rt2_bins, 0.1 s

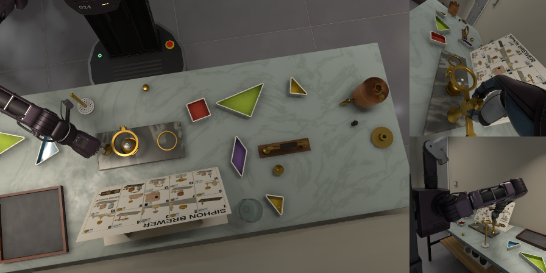R 533 -72 132, 0 -1 -100, 61 79 -1, 19, tips 12 24 104, 20 55 105, 6 56 105, -9 34 48, -18 34 44. Base. Camera 760 234 1266, -17 3 -98, 16 99 0

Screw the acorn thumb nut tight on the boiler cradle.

0 128 128 128 128 129 111 239 128 126 129 128 129 128 128 129 128 128 129 127 128 128 128 128 128 128
